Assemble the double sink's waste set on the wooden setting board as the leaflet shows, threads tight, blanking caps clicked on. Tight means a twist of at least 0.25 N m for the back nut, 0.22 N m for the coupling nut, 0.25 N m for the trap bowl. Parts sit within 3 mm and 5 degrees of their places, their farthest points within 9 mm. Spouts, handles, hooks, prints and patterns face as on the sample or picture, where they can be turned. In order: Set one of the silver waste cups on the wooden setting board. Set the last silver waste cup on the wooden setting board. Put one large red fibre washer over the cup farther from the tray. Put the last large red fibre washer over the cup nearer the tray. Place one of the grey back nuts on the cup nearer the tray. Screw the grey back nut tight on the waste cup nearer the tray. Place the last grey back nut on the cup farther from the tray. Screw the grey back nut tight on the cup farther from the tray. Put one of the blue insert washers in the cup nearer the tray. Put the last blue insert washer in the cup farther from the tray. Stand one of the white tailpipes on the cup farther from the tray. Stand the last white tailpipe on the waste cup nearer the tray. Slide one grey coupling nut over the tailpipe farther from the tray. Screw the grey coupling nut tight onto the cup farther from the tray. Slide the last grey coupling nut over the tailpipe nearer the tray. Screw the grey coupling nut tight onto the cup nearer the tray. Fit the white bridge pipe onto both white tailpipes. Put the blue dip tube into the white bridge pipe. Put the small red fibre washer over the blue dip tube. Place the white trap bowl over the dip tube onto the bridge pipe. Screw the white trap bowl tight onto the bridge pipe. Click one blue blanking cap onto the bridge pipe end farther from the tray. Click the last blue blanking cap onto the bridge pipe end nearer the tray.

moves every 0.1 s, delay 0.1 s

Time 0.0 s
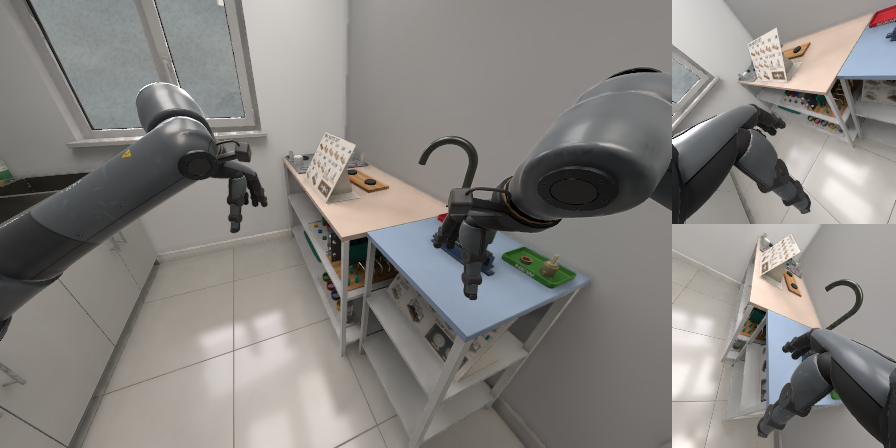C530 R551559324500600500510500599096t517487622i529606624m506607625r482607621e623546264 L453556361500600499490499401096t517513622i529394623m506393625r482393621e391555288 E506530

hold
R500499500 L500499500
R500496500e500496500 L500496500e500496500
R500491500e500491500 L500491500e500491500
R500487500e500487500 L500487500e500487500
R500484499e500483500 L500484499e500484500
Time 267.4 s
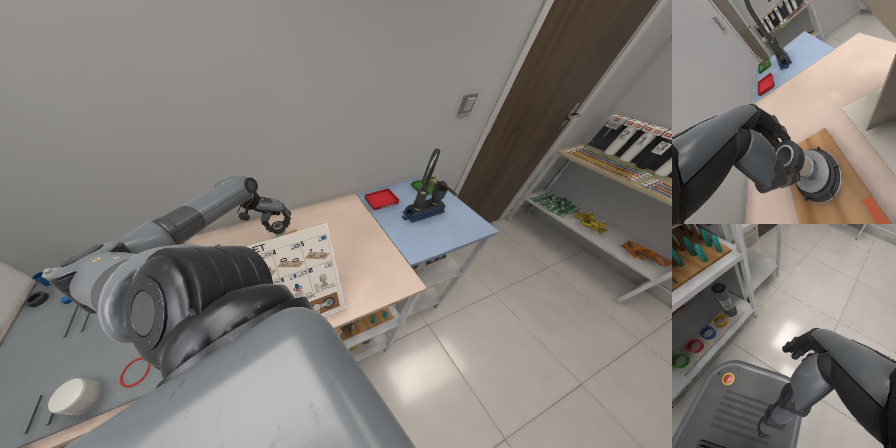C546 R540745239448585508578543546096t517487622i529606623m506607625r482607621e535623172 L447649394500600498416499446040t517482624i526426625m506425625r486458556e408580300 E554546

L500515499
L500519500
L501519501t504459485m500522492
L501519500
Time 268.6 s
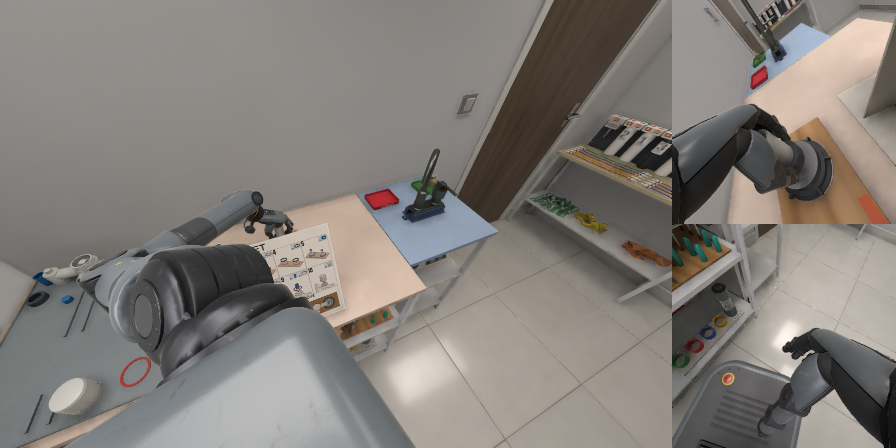C546 R540745240448585509578543546096t517487622i529606623m506607625r482607621e535623173 L447663394500600498416499446040t515482623i526427625m506425625r486458556e412586302 E554546

L500502500500503500500t507454482
L500503500500509500500
L500502501500525499500
L499501500500542499500t506456484i498522494m500523492
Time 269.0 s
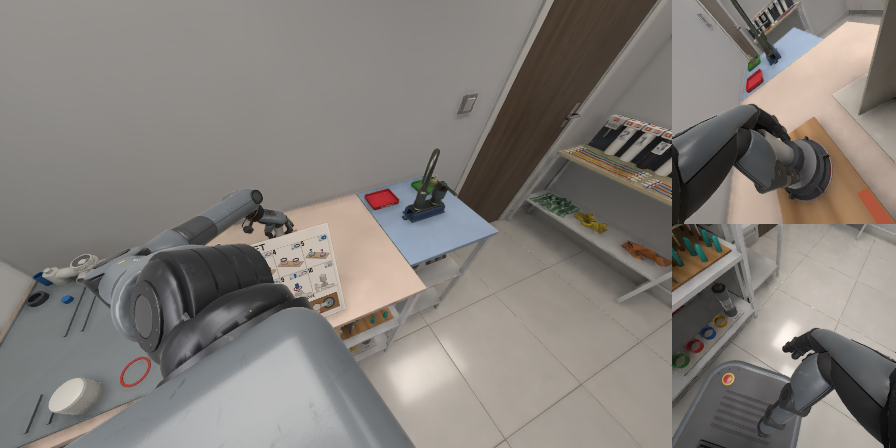C546 R540745240448585509578543546096t517487622i529606623m506607625r482607621e536623173 L447664394500600498408499461040t516483624i526427625m506425625r486458556e414587306 E554546

L499502501500549499500
L500502501500550499500t506458485i499521494m500522492
L500502501500550499500
L499502501500551499500t505459486i499520495m500521493
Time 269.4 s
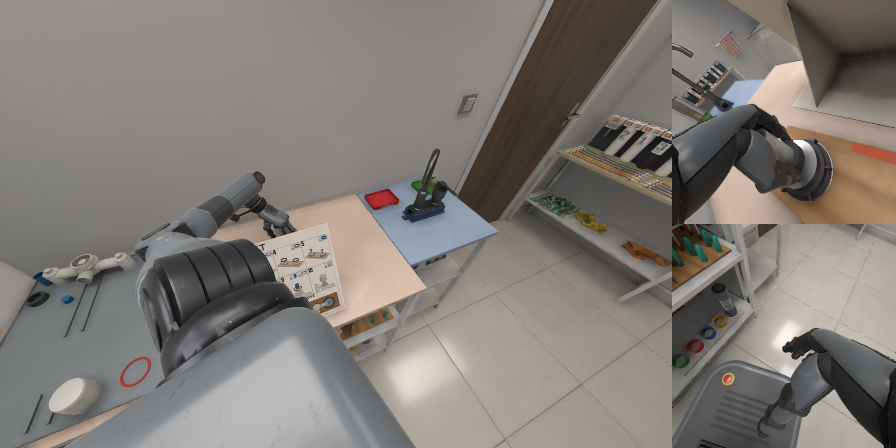C546 R540745240448585509578543546096t517487622i529606623m506607625r482607621e536623173 L447664394501600499406501533040t517483624i526427625m506425625r486458556e427586325 E554546

L499502501500550499500
L499502501500550499500t505456484i499522494m500522492
L500502501500550499500t505455482i498523493m500523491
L500502501500550499500
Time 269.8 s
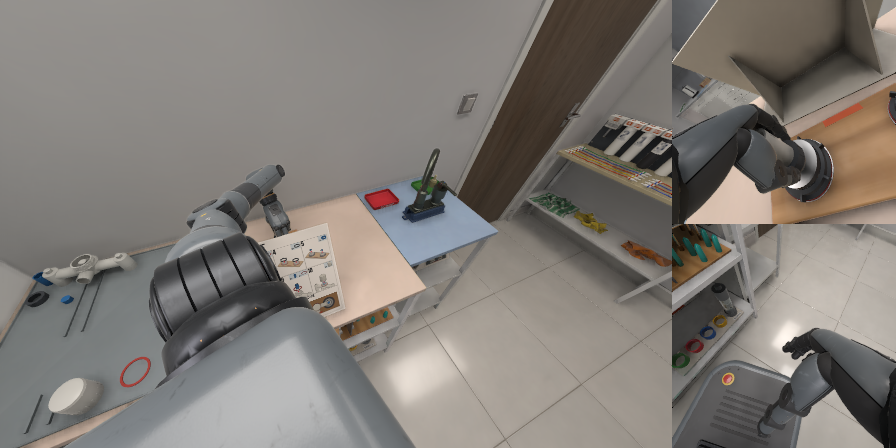C546 R540745239448585509578543546096t517487622i529606623m506607625r482607621e535623173 L446664394502600499453502588040t518483624i526426625m506425625r486458556e442585338 E554546

L500502501500550499500t505454482i498524493m500524491
L500502501500547499500
L501502501500530500500
L501502501499511500500
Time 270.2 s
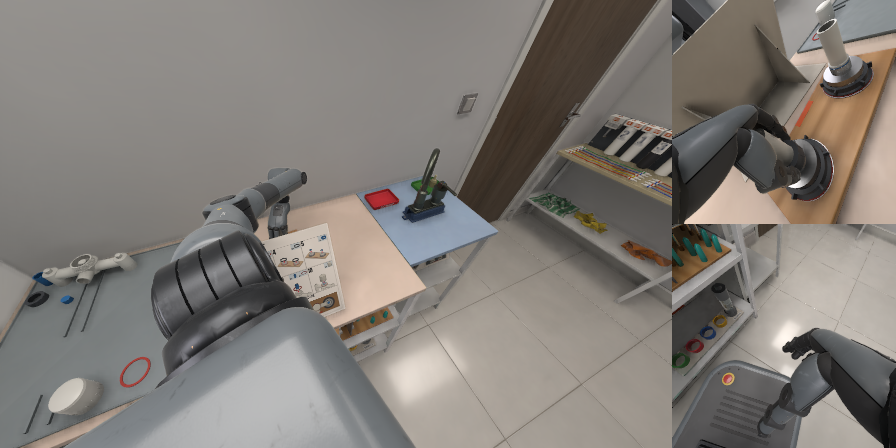C546 R540745240448585509578543546096t517487622i529606623m506607625r482607621e535623173 L446664394502600498513502599040t518482623i526426625m506425625r486458556e445585339 E554546

hold
hold
L500500500502499501500t503464489i499518496m500519494
L500500499503497502500t501487498i500506499m500507498e488495497
